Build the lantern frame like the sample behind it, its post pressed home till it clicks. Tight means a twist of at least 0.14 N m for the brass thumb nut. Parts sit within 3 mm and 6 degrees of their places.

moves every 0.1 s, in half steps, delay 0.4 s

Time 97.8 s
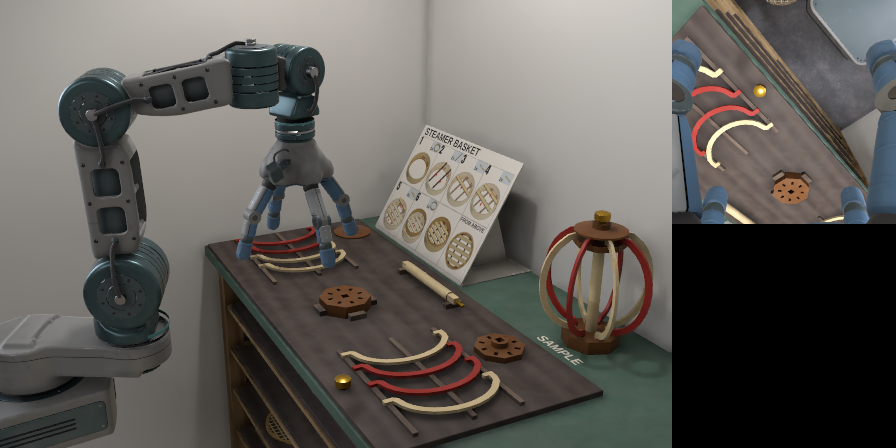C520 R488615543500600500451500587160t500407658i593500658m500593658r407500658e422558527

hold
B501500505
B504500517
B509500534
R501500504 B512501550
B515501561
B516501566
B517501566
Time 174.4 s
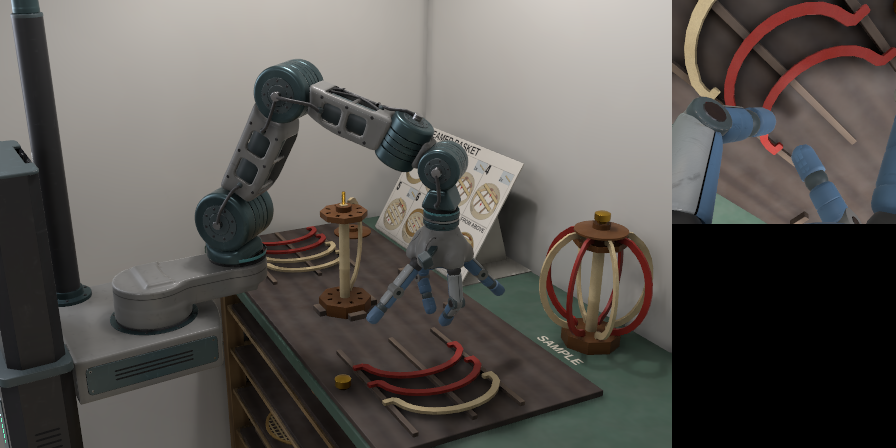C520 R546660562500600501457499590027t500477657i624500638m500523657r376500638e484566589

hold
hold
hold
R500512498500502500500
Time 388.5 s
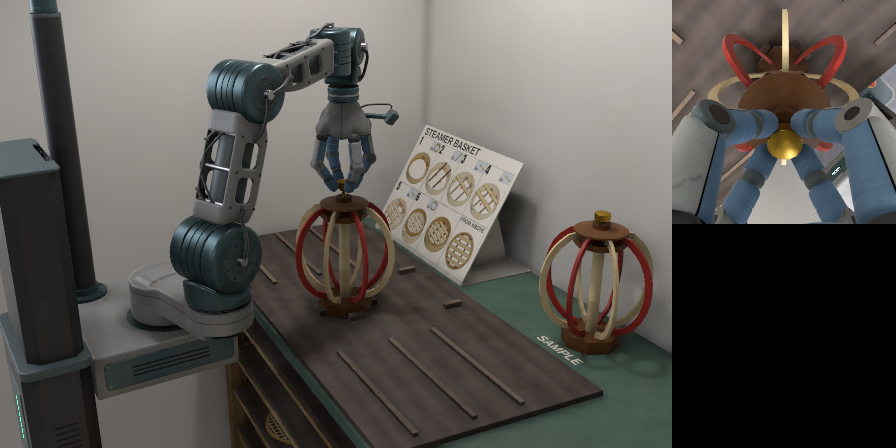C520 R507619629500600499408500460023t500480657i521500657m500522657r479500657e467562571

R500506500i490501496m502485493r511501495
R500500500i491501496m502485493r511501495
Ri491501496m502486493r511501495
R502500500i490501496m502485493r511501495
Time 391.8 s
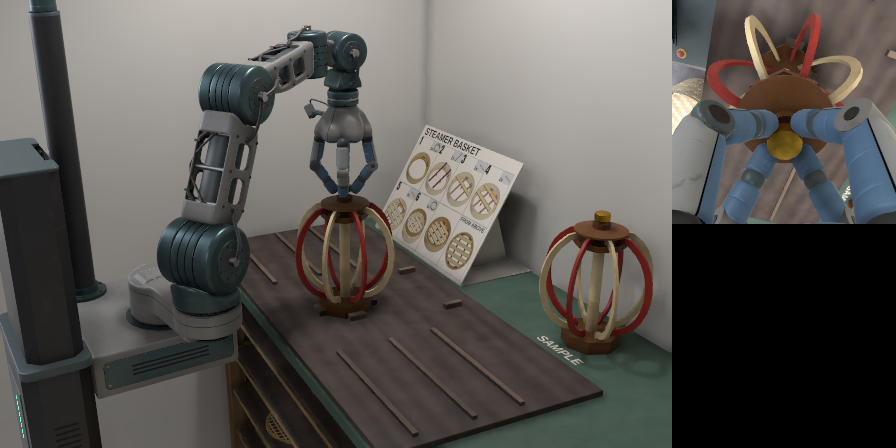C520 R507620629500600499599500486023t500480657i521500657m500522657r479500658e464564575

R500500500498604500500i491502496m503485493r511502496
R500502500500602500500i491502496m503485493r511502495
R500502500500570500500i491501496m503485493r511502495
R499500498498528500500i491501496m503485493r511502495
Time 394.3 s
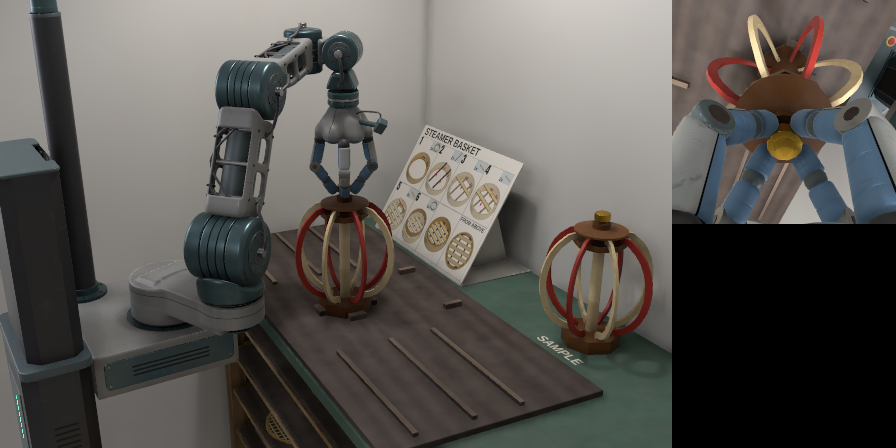C520 R507621629500600500400500501024t500479658i522500657m500523657r478500658e468564584

Rt500493500i506500500m500506500r495500500
Rt500496500i504500500m500503500
Ri501500500m500501500
R500500500500492500500m500499500
R500500500500456500500
R500500500500414500500
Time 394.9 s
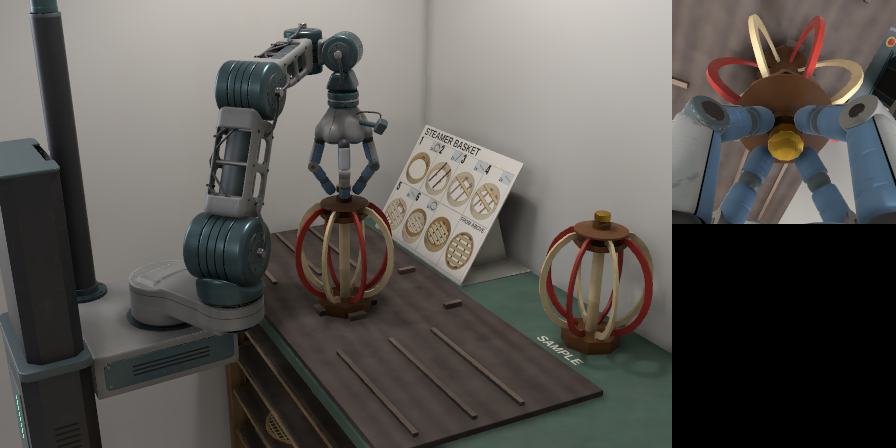C520 R507621629500600499400500500034t500474658i526500657m500527657r474500658e468564584

R500498500500394500500
R500498500500390502500
R500498500501390502500
R500498500502390500500
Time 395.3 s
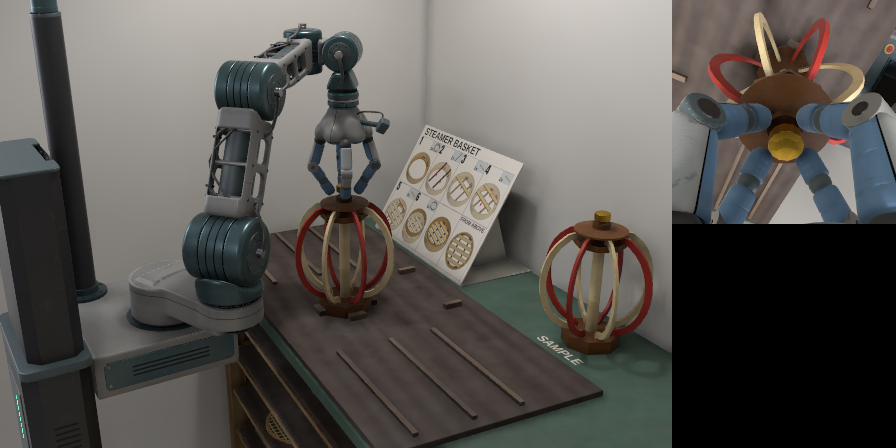C520 R507621629500600499402500478036t500473658i527500657m500528657r472500658e467564583

R499498498502390500500
R500498500502390500500
R502498500501390502500
R500496500502390500500
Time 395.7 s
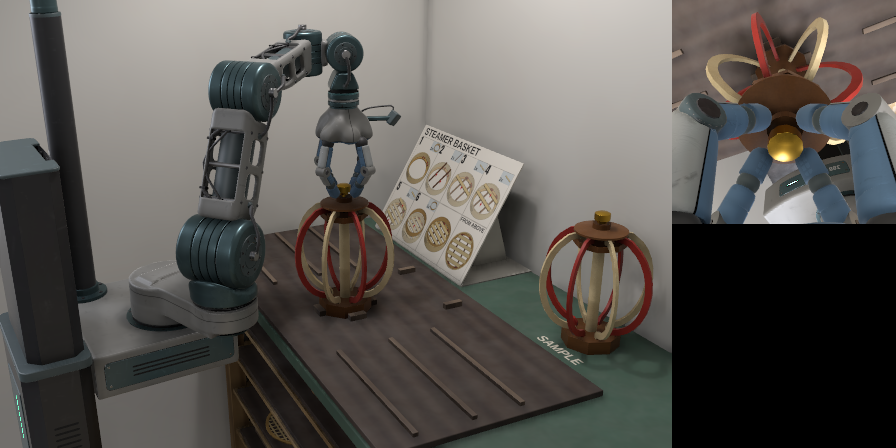C520 R507621629500600499449499414036t500473658i527500657m500528657r472500658e465564579

R502498499502392500500
R500498498501392502500
R502496500500390502500e508490481
R502496500500390500500
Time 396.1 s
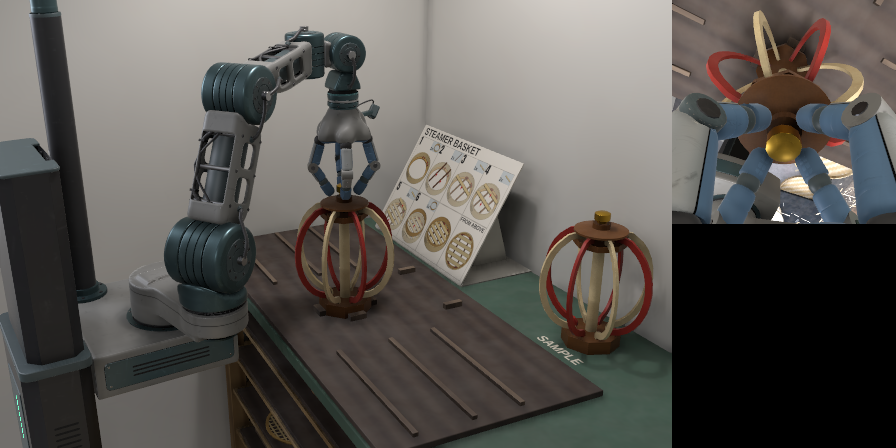C520 R507621629500600499529499404036t500473658i527500657m500528657r472500658e464564575

R501498502501390502500
R498498501500390500500
R500500500500390500500e501496496
R500502500500390500500
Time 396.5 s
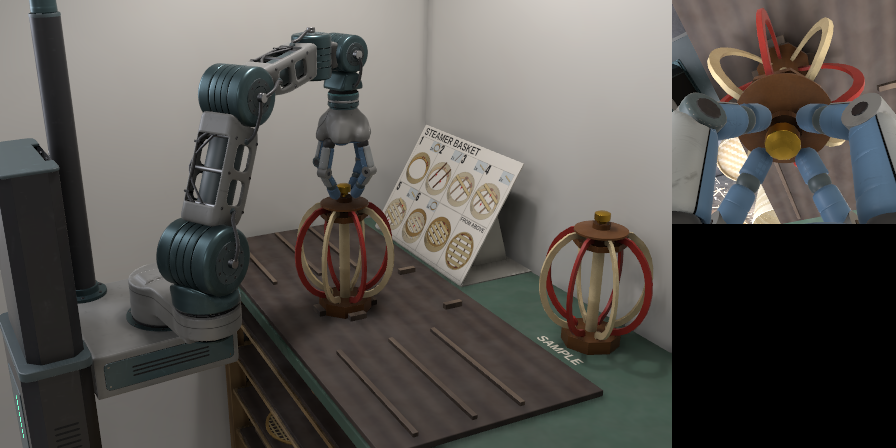C520 R507621629500600499584500446036t500473658i527500657m500528657r472500658e464563573

R500500500500390500500
R500500498500390500500
R500500500500390500500
R500500502498390500500e499494504
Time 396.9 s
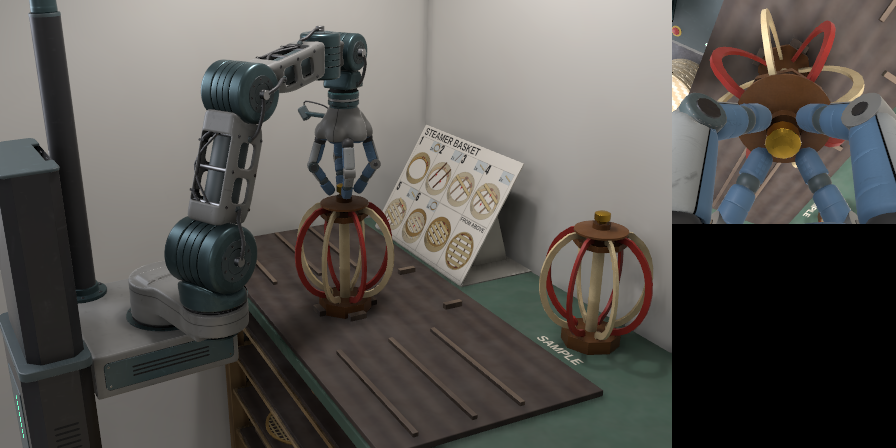C520 R507621629500600500594500535036t500473658i527500657m500528657r472500658e465562571

R500500500498390500500
R500500500500390502500
R500502500500390502500
R500500500500390500500
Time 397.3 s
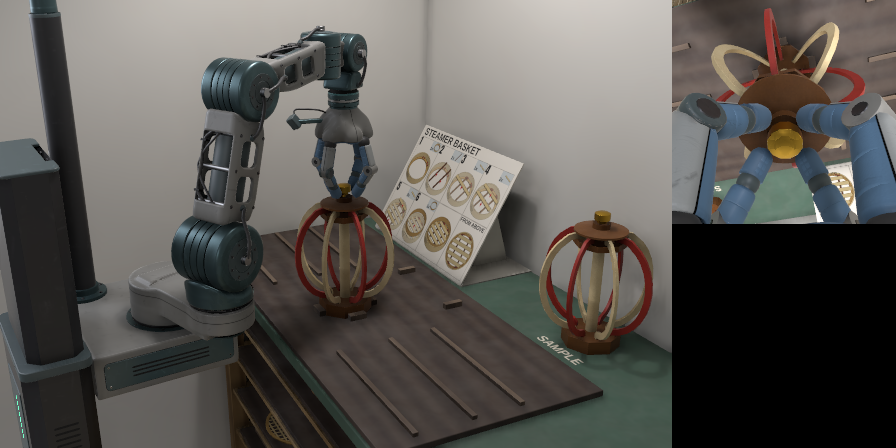C520 R507621629500600500548500588036t500473658i527500657m500528657r472500658e466562571

R498500501500390500500
R498500500500390500500
R500500500500388500500
R500500500500396500500
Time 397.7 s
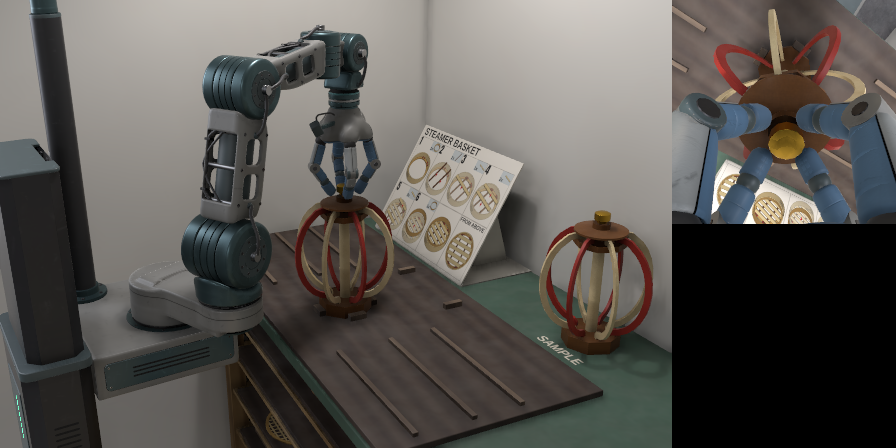C520 R507621629499600499460500591036t500473658i527500657m500528657r472500658e466560571

R500500500500434500500
hold
hold
Rt500505500i495500500m500495500r506500500
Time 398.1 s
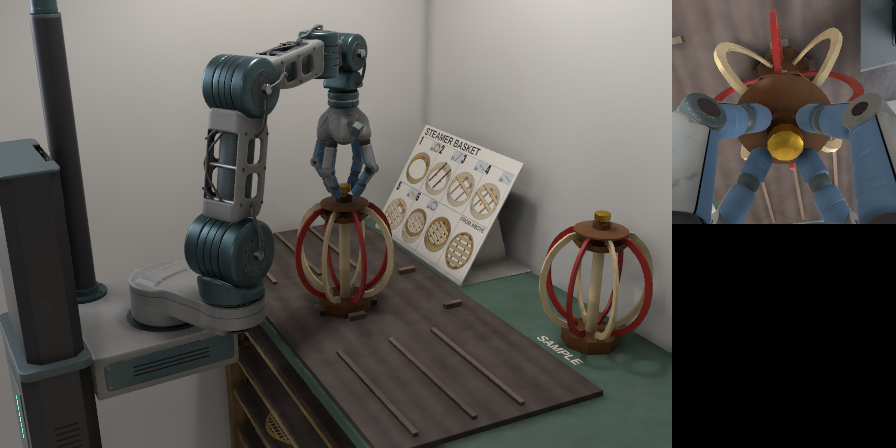C520 R507621629500600499409500542036t500473658i527500657m500528657r472500658e466560571

hold
Rt500505500i495500500m500495500r506500500
Rt500505500i495500500m500495500r506500500
Rt500505500i495500500m500499500r506500500
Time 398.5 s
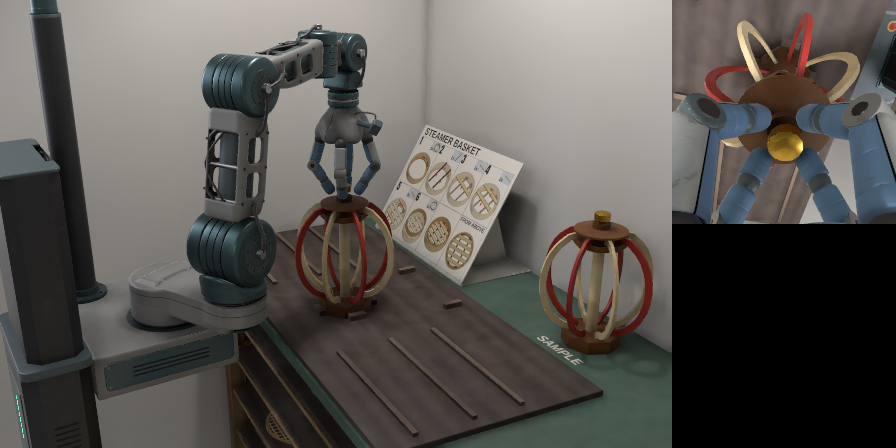C520 R507621629500600499401500514036t500473658i527500657m500528657r472500658e466560571

Rt500501499i499500499m500499499r502500499
Rt500503498i494500497m500494497r506500497
Rt500506497i490500495m500488495r511500494
Rt500508496i487500494m500486494r514500493
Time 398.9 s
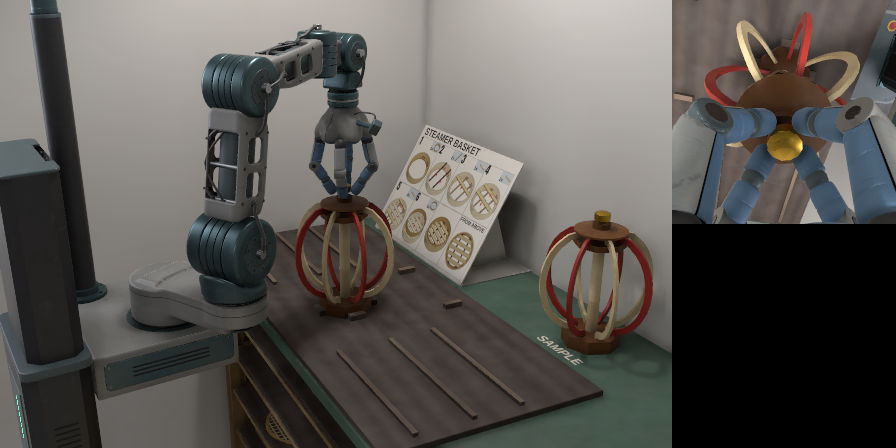C520 R507621629500600499401500515025t500479658i522500658m500523658r478500658e466560571

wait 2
R500498500500544500500
R500498500500590500500
R500498500500610498500
R500498500500612498500
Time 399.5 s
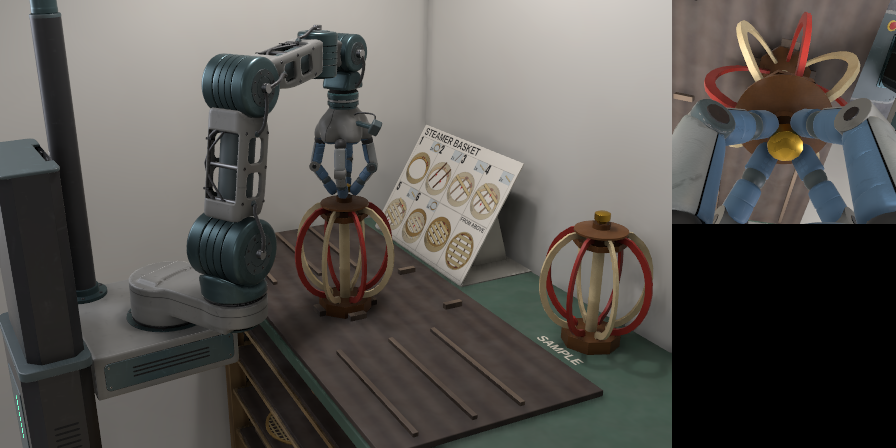C520 R507621629500600499401500515022t500480657i521500657m500522657r480500658e466560571

R500498500500610500500
R500498500500610500500
R500498500500612500500
R500498500500612500500
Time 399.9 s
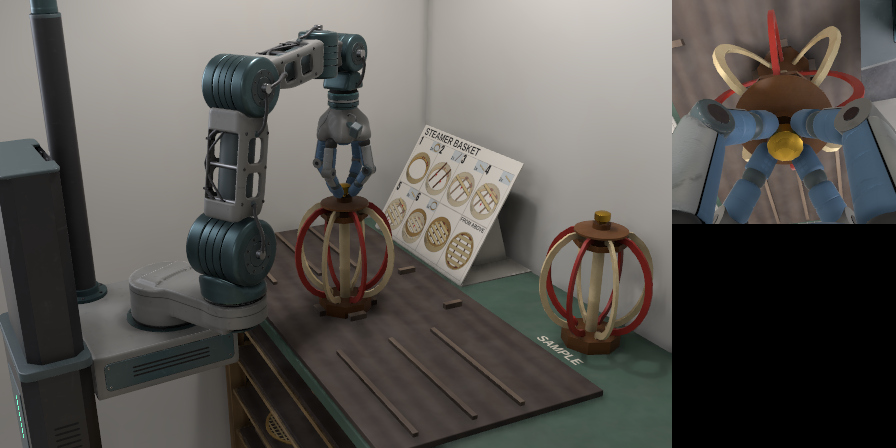C520 R507621629500600500429501570022t500480657i521500657m500522657r480500658e466560570

R500498500500610500500
R500498500500610500500e497508505
R500498500500612500500
R500500498500612500500
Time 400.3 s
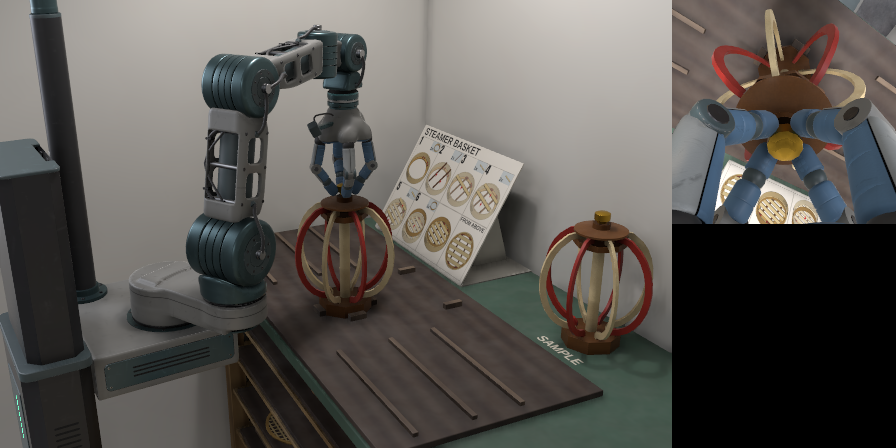C520 R507621629500600499492501600022t500480657i521500657m500521657r480500658e466560571

R502500500500610500500
R500498500500610500500
R500498500500612500500
R500500500500612500500
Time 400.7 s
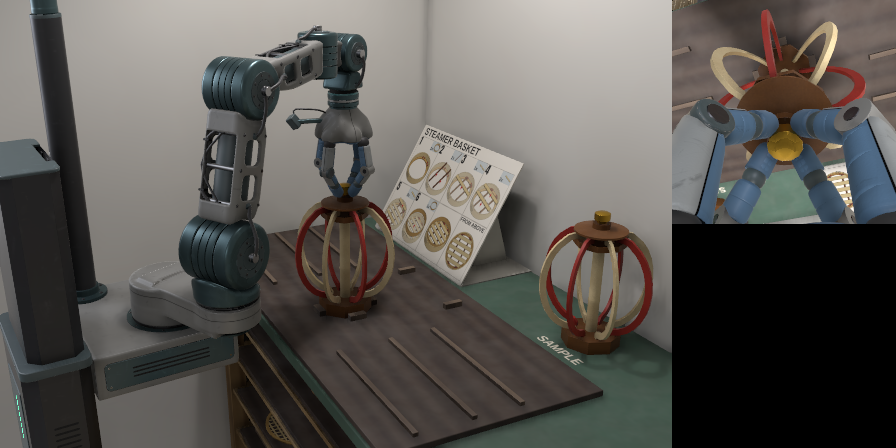C520 R507621629500600499575500566022t500480657i521500657m500521657r480500658e465561571

R500500500500610500500
R500498500500610498500
R500498500500610498500
R500500500500610498500
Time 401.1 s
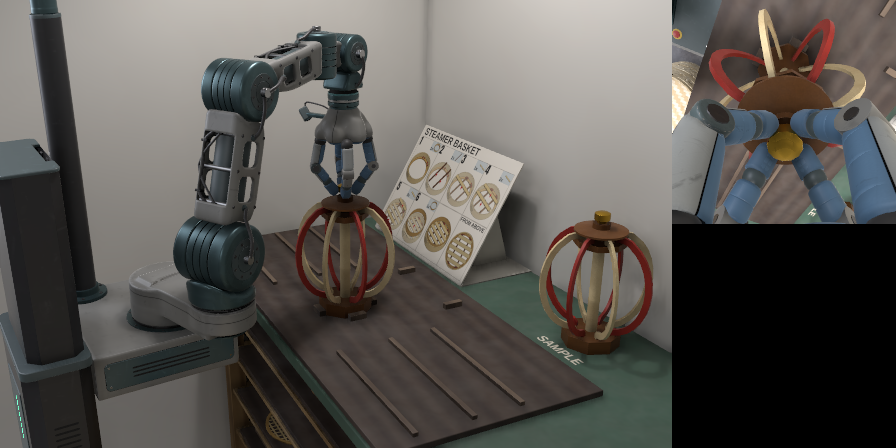C520 R507621629500600499600500491022t500480657i521500657m500521657r480500658e465562572

R498500500500610500500
R498500500500610500500
R500500500500610498500
R500500500499610498500e504496511
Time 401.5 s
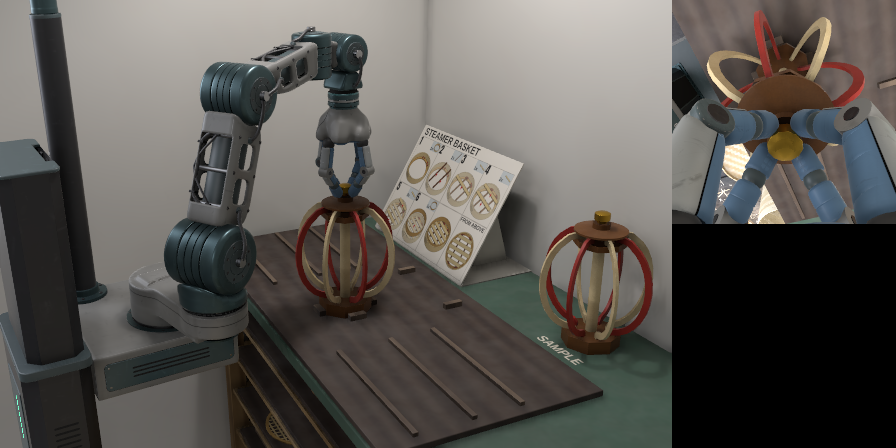C520 R507621629500600499569499428022t500480657i521500657m500521657r480500658e464564573

R500500500498610500500
R500500500498610500500
R500500500499610498500
R500500500499610498500
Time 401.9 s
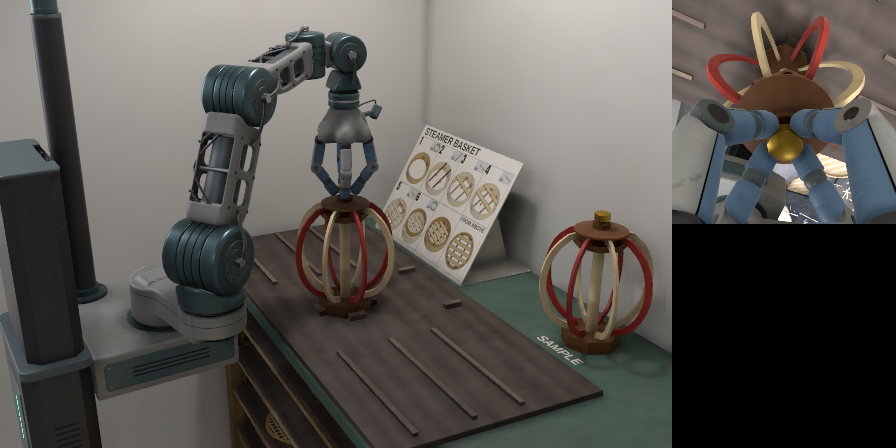C520 R507621629500600500494500400022t500480657i521500657m500521657r480500658e464565577

R498500500500610500500e508498516
R498500500500602500500
R499498498498564500500
R500500502498524500500
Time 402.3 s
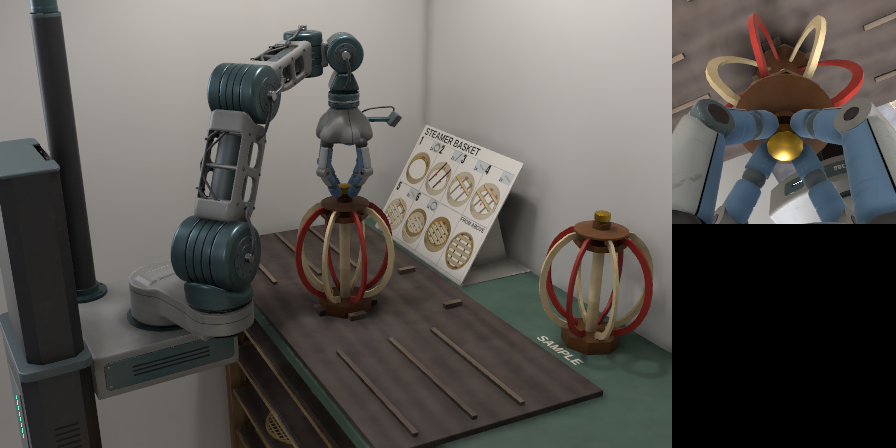C520 R507621629500600500423500436022t500480657i521500657m500521657r480500658e466565581

R500500500
hold
hold
hold
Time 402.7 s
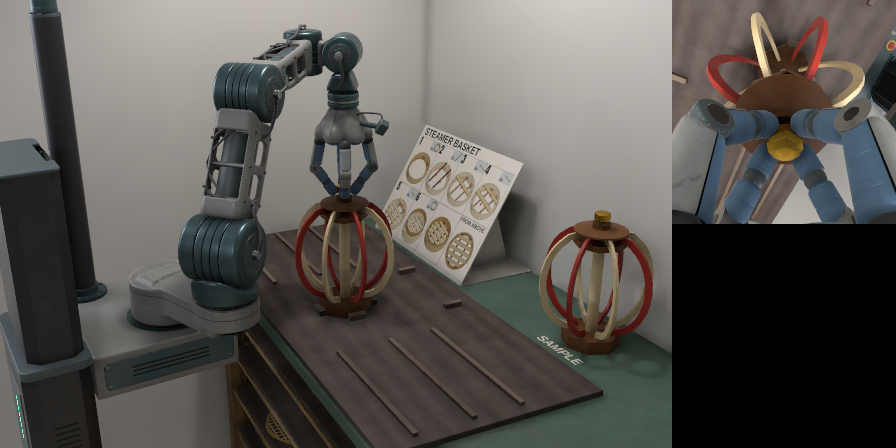C520 R507621629500600500400500501022t500480657i521500657m500521657r480500658e468565584

Rt500503499i494500497m500494497r507500497
Rt500501500i499500500m500501500r501500500
Rt500498500i502500500m500502500r498500500
Rt500496500i504500500m500504500r496500500
Rt500494500i505500500m500505500r493500500
Rt500495500i505500500r494500500
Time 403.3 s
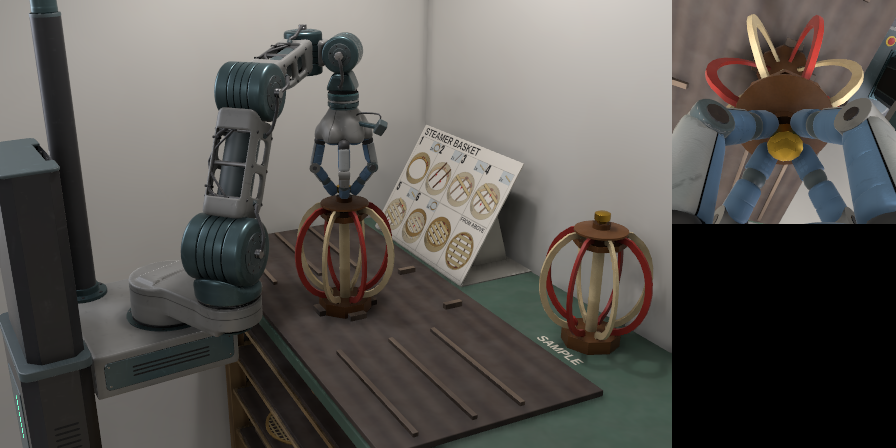C520 R507621629500600499400500501023t500480657i522500657m500522657r479500658e468565584

Ri503500500m500502500r497500500
Ri501500500
R500500500500476500500
R500500500500432500500
R500500500500400500500
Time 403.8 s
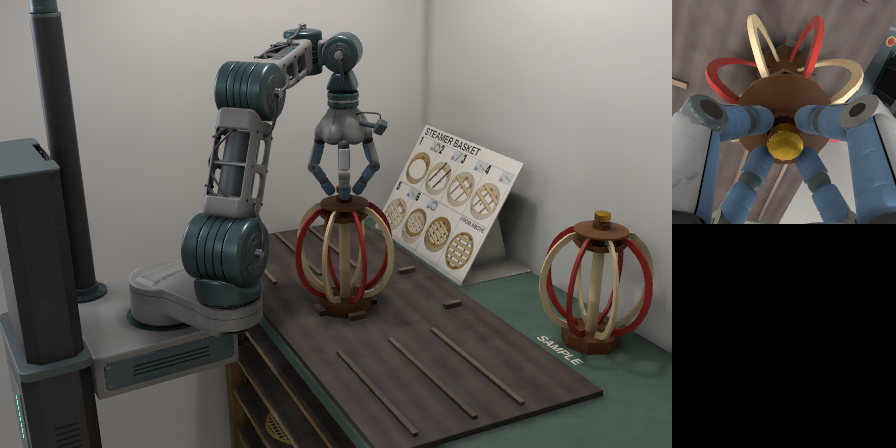C520 R507621629500600499400500501034t500474657i526500658m500527657r473500658e468565584

R500498500502390500500
R500498500501390502500
R500498500500390500500
R500498500502390500500
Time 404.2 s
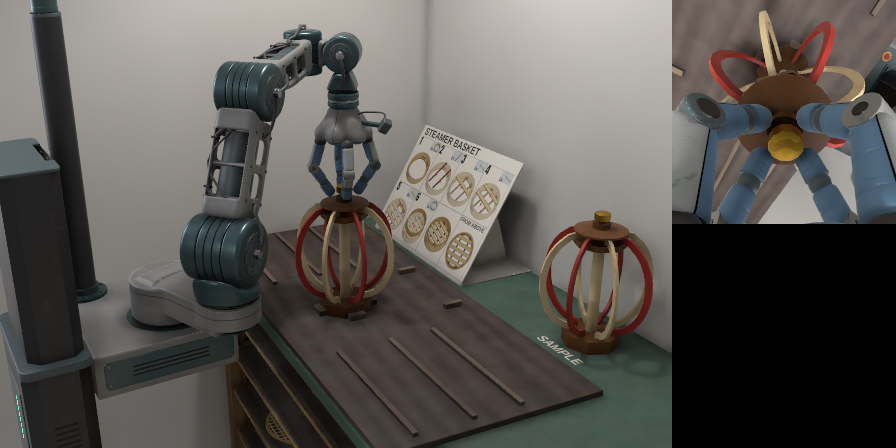C520 R507621629500600499402500478036t500473657i528500658m500528657r473500658e467565583

R500498500502390500500
R500498498502390500500
R500498500501390502500
R500498500500392502500
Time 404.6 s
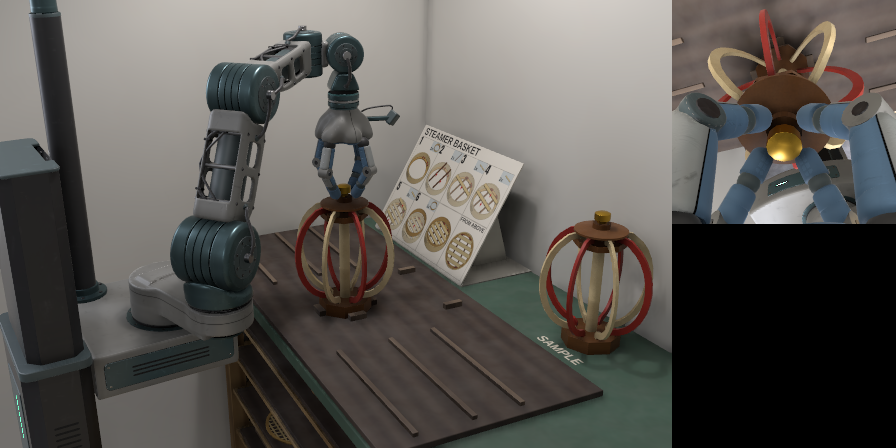C520 R507622629500600499458499409036t500473657i528500658m500528657r473500658e465565578

R502498500500392500500
R502498500502390500500
R500496498501390502500
R500496500501390502500
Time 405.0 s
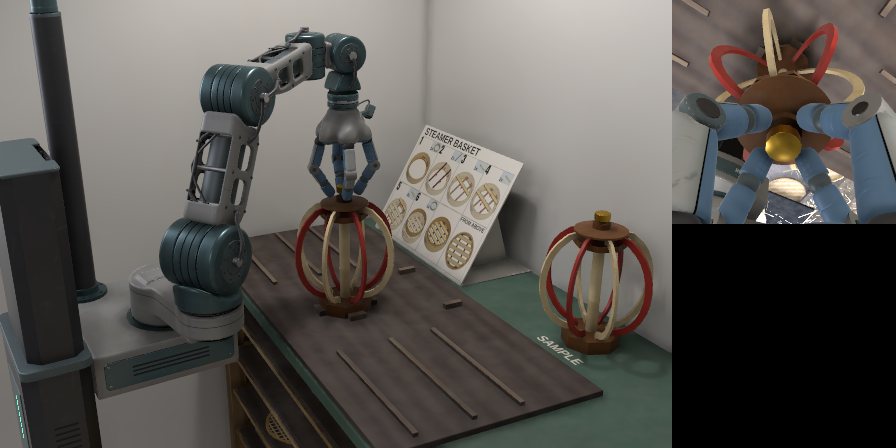C520 R507622629500600499538499408036t500473657i528500658m500528657r473500658e464564575

R502498500501390502500
R502498500500390500500e507510497
R500498498500392500500
R500502498500392500500
